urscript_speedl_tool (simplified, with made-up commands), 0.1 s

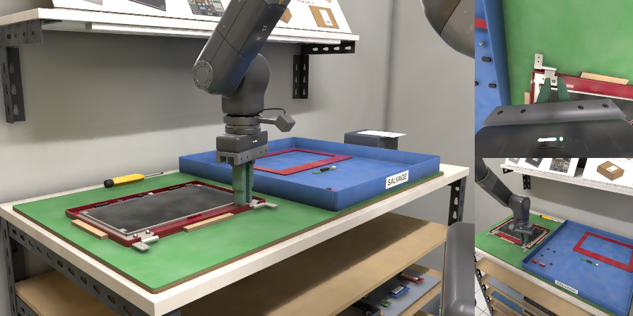R 10 235 807, 0 100 0, -51 0 -86, 13. Base. Camera 1064, 0 20 98, 100 0 0

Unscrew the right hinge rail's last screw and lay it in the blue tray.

speedl(in_tool([0.000, 0.000, 0.000, 0.00, 0.00, 0.00]), a=5)
rq_move(255)
set_base([0.000, 0.000, 0.00])
